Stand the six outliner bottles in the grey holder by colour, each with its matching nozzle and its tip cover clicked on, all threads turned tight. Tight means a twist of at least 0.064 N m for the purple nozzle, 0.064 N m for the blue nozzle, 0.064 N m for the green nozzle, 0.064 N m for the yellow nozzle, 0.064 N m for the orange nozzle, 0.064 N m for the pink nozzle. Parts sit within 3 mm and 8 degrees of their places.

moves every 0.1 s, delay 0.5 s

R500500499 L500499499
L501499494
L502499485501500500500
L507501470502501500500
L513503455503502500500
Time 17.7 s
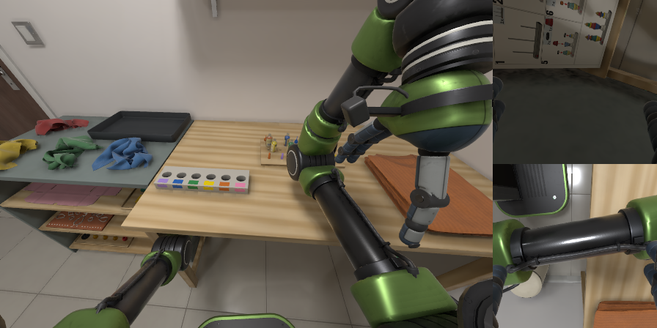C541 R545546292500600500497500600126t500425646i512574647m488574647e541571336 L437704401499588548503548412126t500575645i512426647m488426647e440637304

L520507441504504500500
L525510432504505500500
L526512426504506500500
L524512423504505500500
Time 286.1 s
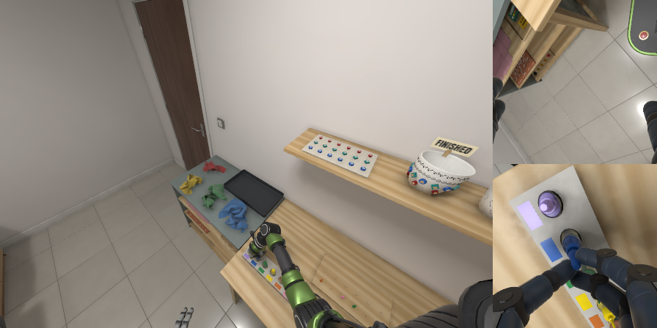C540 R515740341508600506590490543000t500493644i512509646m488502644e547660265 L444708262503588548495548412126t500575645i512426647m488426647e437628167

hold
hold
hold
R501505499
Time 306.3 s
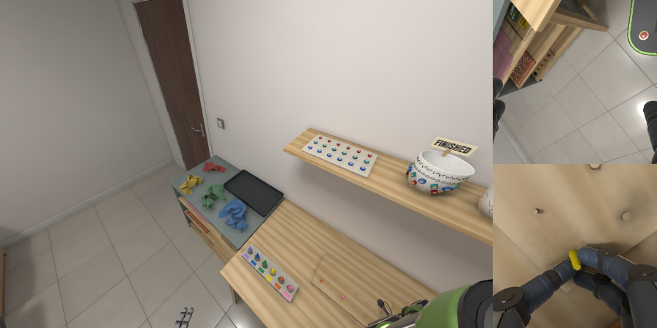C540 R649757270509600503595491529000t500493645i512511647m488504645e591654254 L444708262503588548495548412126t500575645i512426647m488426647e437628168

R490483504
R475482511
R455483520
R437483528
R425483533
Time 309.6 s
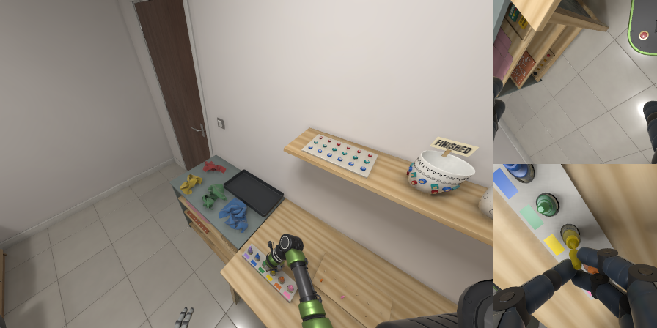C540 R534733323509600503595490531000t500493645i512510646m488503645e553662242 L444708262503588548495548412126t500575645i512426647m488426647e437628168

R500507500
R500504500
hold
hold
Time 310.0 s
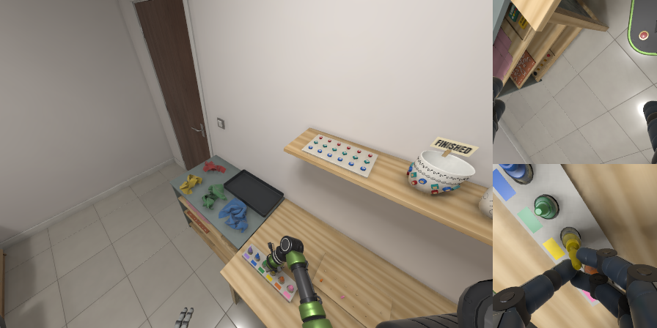C540 R534737323508600505595491531000t500493645i512510647m488502644e553662242 L444708262503588548495548412126t500575645i512426647m488426647e437628168

hold
hold
hold
R501500499
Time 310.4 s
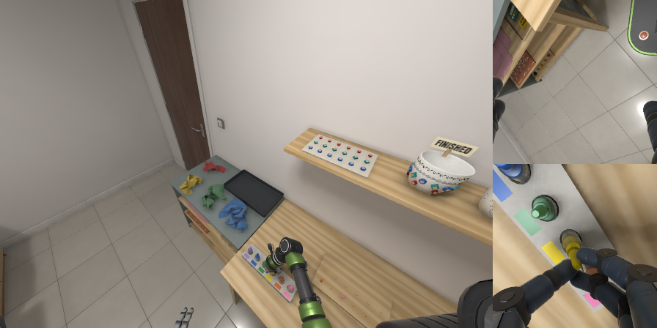C540 R534739323509599505595490531000t500493645i512510647m488502644e553662243 L444708262503588548495548412126t500575645i512426647m488426647e437628168

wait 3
R499508499
R498515498
R499516499
hold
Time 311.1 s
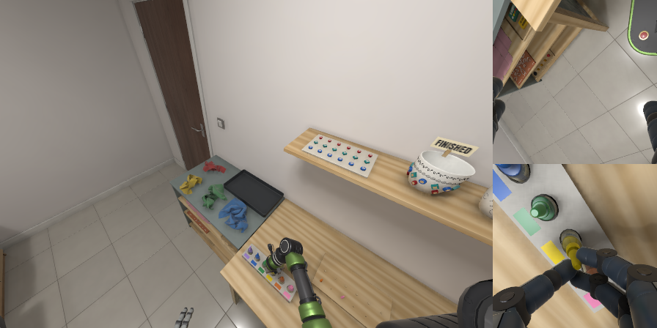C540 R535740323509599505595490531000t500493645i512510647m488502644e553662242 L444708262503588548495548412126t500575645i512426647m488426647e437628168

R502509499
hold
hold
hold
R501504499t500506498i500491497m500497499
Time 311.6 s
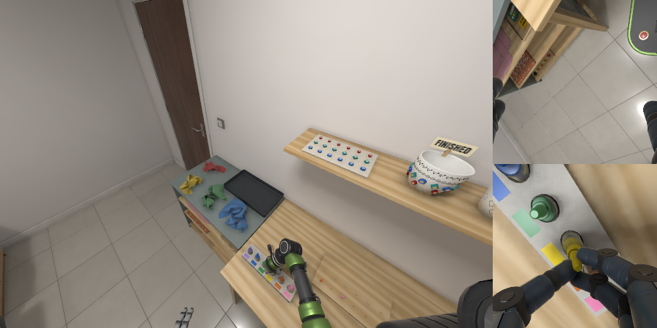C540 R534742323509599505595490531000t500494644i512510646m488502644e553662243 L444708262503588548495548412126t500575645i512426647m488426647e437628168

R501503499t500502499i500497499m500499499
R501502499t500499500i500501500m500501500
R501501499t500498500i500502500m500502500
R501500500t500497500i500503500m500503500
R501497500t500496500i500504500m500505500
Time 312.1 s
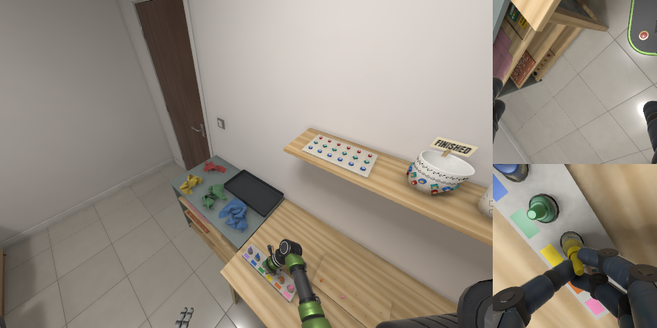C540 R535743324509599506595490531000t500494644i512511646m488502644e553663244 L444708262503588548495548413126t500575645i512426647m488426647e437628168

R501485500t500491500i500506500m500510501
R503472500t500492501i500504500m500510502
R513460498499500500500t500495501i500500501
R527457496i500498500m500504501
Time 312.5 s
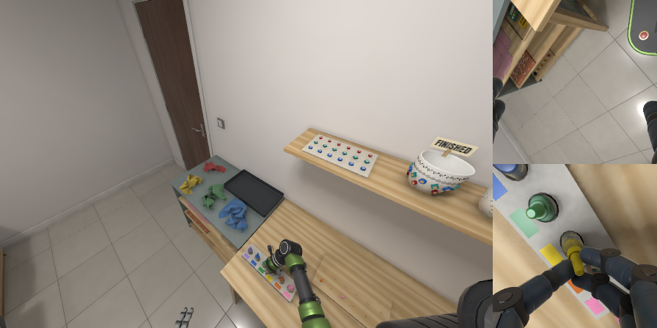C540 R535743323509599505595490531000t500492644i512513646m488503645e553662243 L444708262503588548495548412126t500575645i512426647m488426647e437628168

R548476493
R567500491499500499500
R580519490498500499500m500501500
R586528490
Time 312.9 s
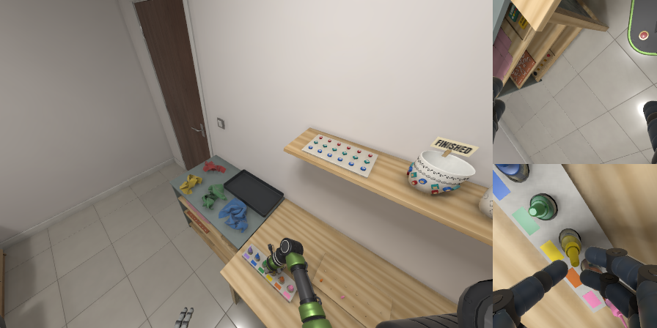C540 R536736323509600505595490531015t500483645i512518647m488514646e553662241 L444708262503588548495548412126t500575645i512426647m488426647e437628168

R588531489
R587532488
R584531488
R578530489
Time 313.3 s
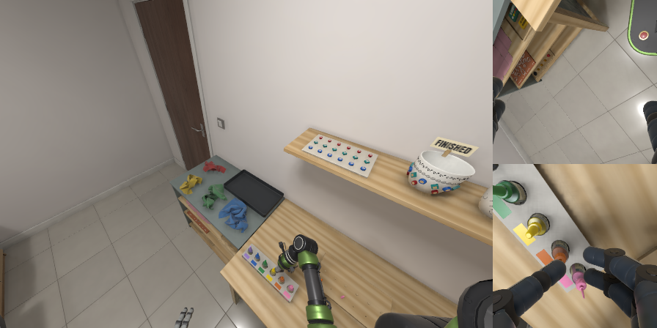C540 R550732321508600504595491531016t500483645i512516646m488515646e553662240 L444708262503588548495548412126t500575645i512426647m488426647e437628168

R564526491
R547522493
R528515495
hold
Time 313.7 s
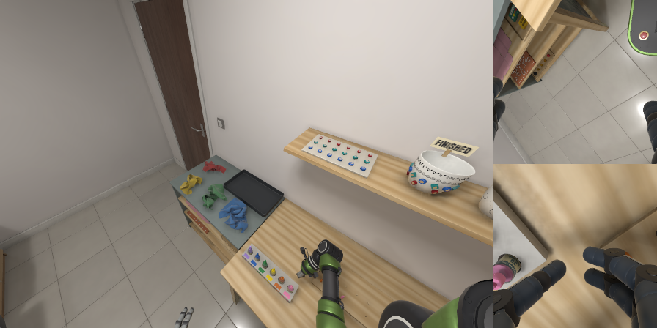C540 R577741318508600503595491531016t500483645i512516646m488516646e553662245 L444708262503588548495548412126t500575645i512426647m488426647e437628167

R505503499
hold
hold
hold
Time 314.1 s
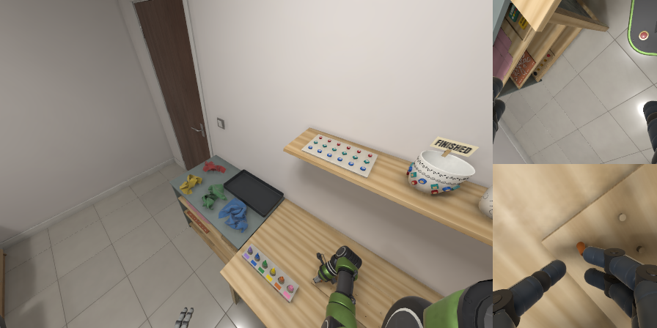C540 R597749315508600503595491531016t500483645i512516646m488516646e560662253 L444708262503588548495548412126t500575645i512426647m488426647e437628167

R499506500
R499512500
R499515500
R499515500
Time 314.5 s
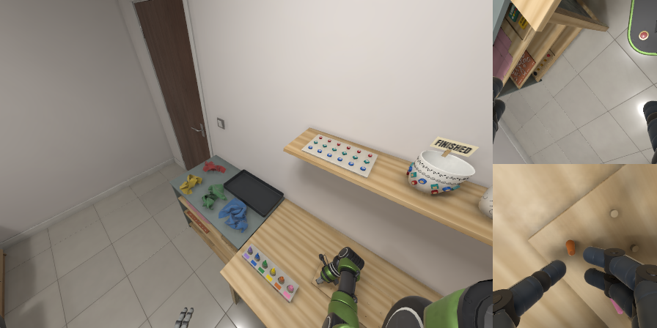C540 R599751314509600503595491531016t500483645i512516646m488516646e562661255 L444708262503588548495548412126t500575645i512426647m488426647e437628168

R499513500
R499510500
R500506500
R500503500
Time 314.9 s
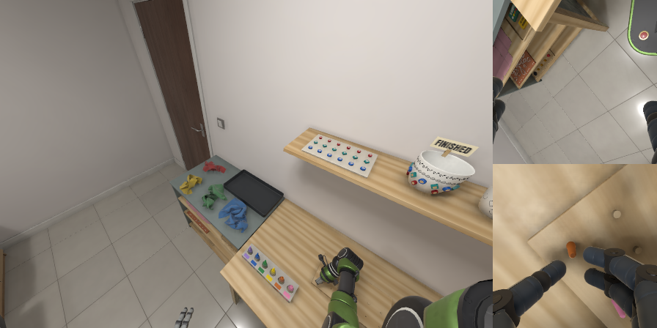C540 R599753315509600503595490531016t500483645i512516646m488516646e562661256 L444708262503588548495548412126t500575645i512426647m488426647e437628168

hold
hold
hold
Rt500504500i500496500m500496500
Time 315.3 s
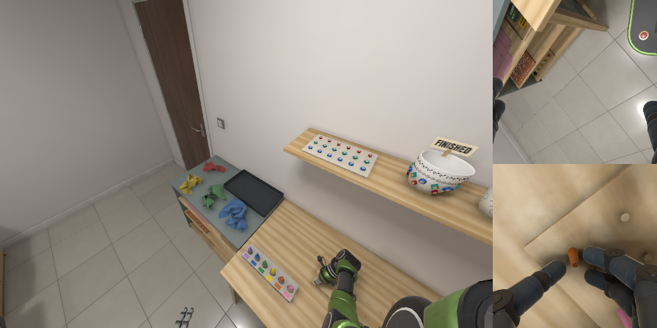C540 R599757315509600503595490531016t500483645i512516646m488516646e563661258 L444708262503588548495548412126t500575645i512426647m488426647e437628167

Rt500505500i500495500
Rt500505500m500496500
Rt500505500i500495500m500495500
Rt500505500i500495500
Rt500505500i500495500m500495500
Rt500500499i500500499m500495500
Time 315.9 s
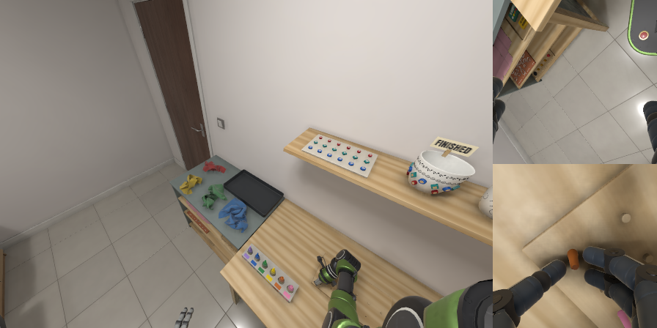C540 R599757315509600503595490531015t500484645i512515646m488515646e564661258 L444708262503588548495548412126t500575645i512426647m488426647e437628168

Rt500501499i500498499m500498500
Rt500504498i500496498m500499499
Rt500508497i500493498m500498498
Rt500508497i500493498m500497498
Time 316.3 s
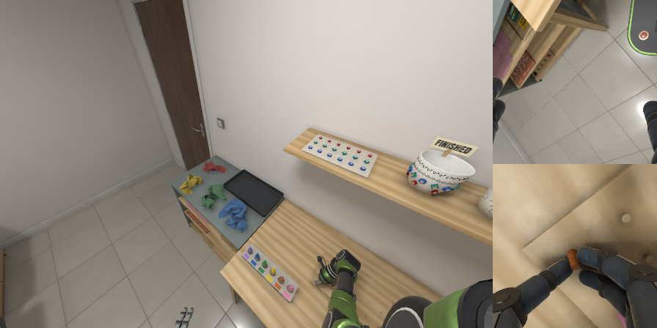C540 R599757315509600503595490531003t500490646i512510647m488510647e564661258 L444708262503588548495548412126t500575645i512426647m488426647e437628167

hold
Ri500491497
Rt500505498
R500499500
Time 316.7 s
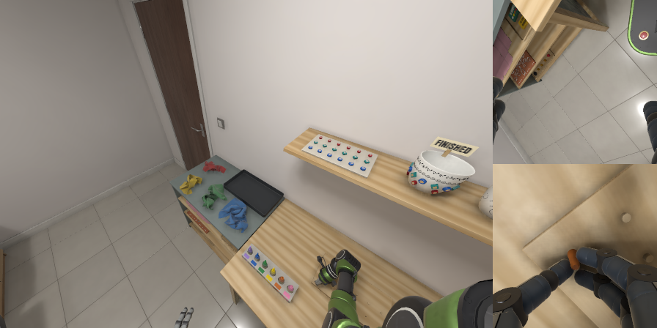C540 R599757315509600503595490531000t500491645i512510647m488506646e564661258 L444708262503588548495548412126t500575645i512426647m488426647e437628168

R500492500
R497485500
R483479499
R465475499500501500500
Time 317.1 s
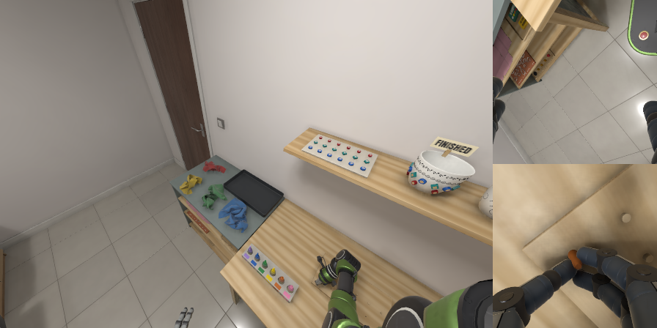C540 R599757315509600503595490531000t500493645i512510647m488504645e564661258 L444708262503588548495548412126t500575645i512426647m488426647e437628168

R444471498
R428468498
R417467497
R413466497500501501500
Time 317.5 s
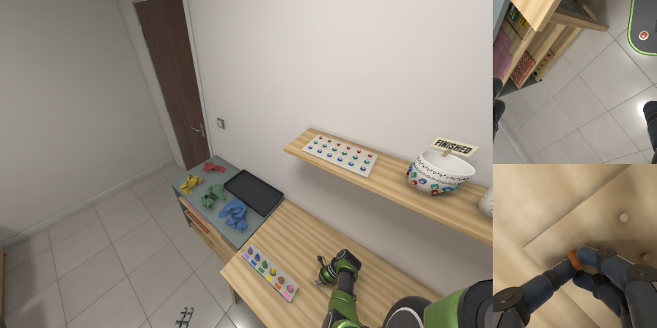C540 R599756315509600503595491531000t500493645i512510647m488504645e563661257 L444708262503588548495548412126t500575645i512426647m488426647e437628167

R414468497
R419471497
R433478498500501501500
R448485498
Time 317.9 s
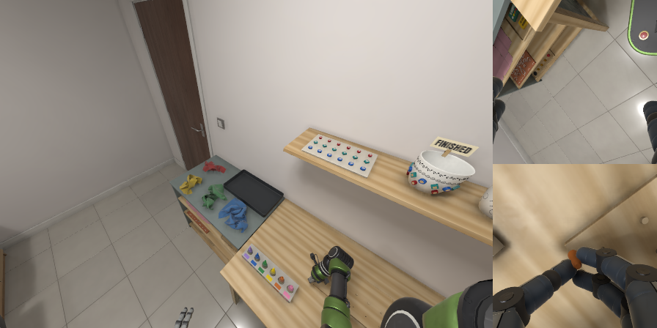C540 R582746315510599503595490530000t500493645i512510647m488504645e553662244 L444708262503588548495548412126t500575645i512426647m488426647e437628168

R468492499
hold
R494499500t500504499i500490496
R498500500
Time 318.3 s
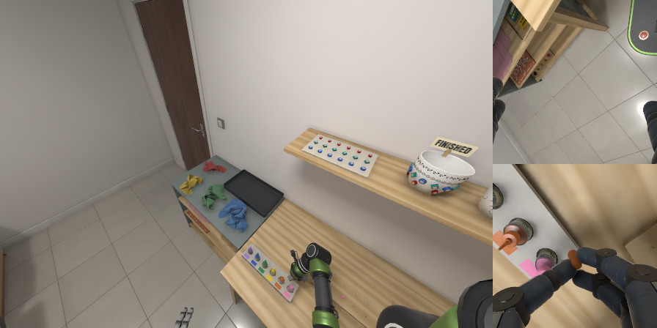C540 R555736314510599502595490529000t500493645i512510647m488504645e551662235 L444708262503588548495548412126t500575645i512426647m488426647e437628168

hold
hold
R499502500504500499500t500507497m500498499
R499505500506500498500t500510495i500489494m500496498
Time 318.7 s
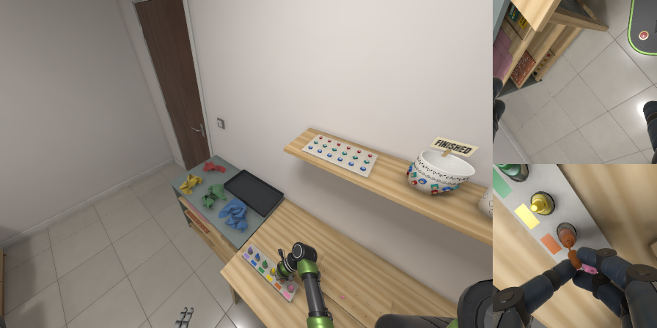C540 R545733314510599502595490529000t500493645i512510647m488504645e552662233 L444708262503588548495548412126t500575645i512426647m488426647e437628168

R500509500506500498500i500488494
R500512500
R500513500i500487495m500497499
R500512500
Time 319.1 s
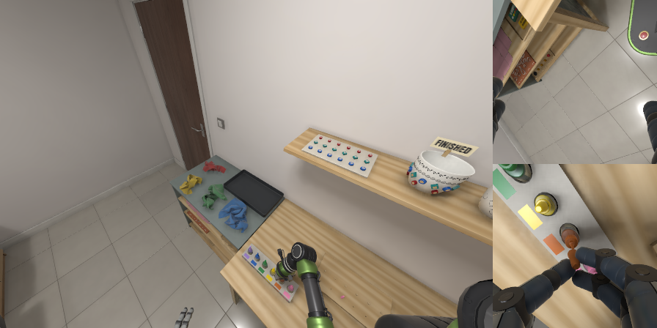C540 R545733314509600502595490529000t500492645i512509647m488504645e552662233 L444708262503588548495548412126t500575645i512426647m488426647e437628168

R500510500
R500507500
R500504500
hold
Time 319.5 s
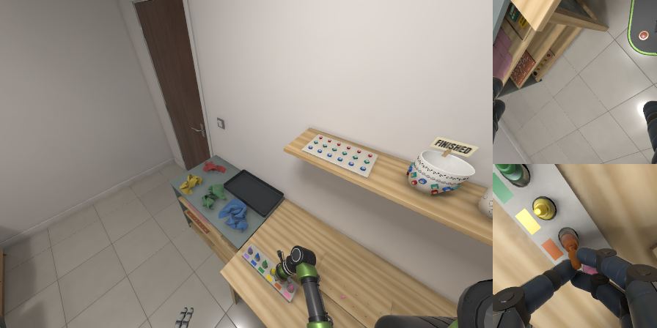C540 R544736314511599508595487528000t500493645i512510647m488503644e552662231 L444708262503588548495548412126t500575645i512426647m488426647e437628168

hold
hold
R501509500
R502516501
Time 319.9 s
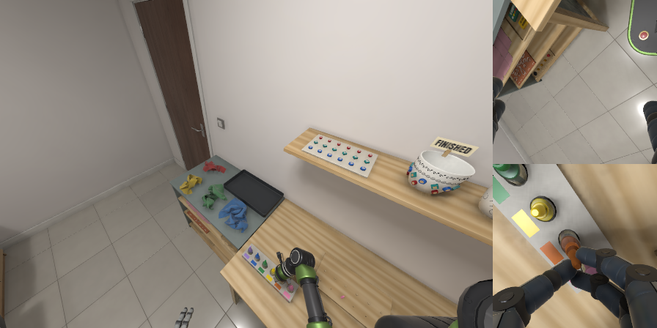C540 R544739314511599508595487528000t500493645i512510647m488502644e552662231 L444708262503588548495548412126t500575645i512426647m488426647e437628168

R501516501
R500513499t500508497i500486494
hold
hold
hold
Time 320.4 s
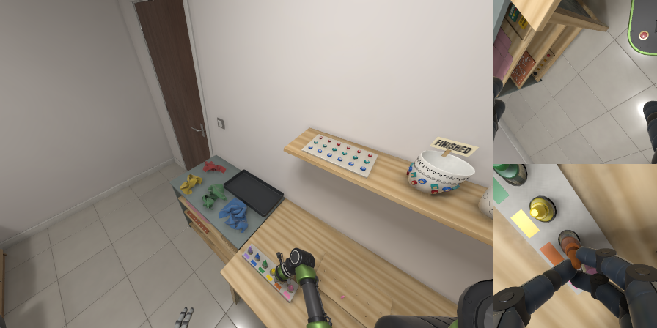C540 R544740314511599508595487528000t500494644i512510647m488502644e552662231 L444708262503588548495548412126t500575645i512426647m488426647e437628168

R501504499
R501502499
R501500499499501500500
R500499500499503500500
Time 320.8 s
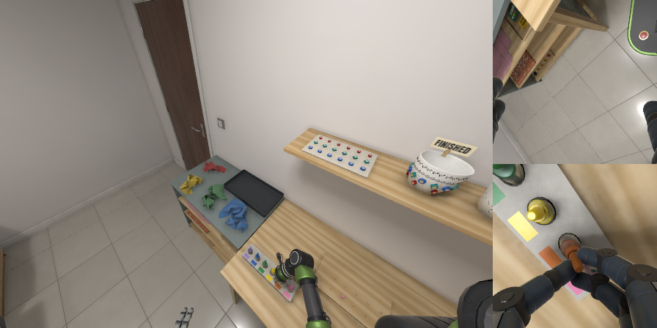C540 R545743315511599509595487528000t500494644i512510647m488502644e553662232 L444709262503588548495548413126t500575645i512426647m488426647e437628168

R500500500500507500500
R500500500500509500500
R500500499500508500500
hold
hold
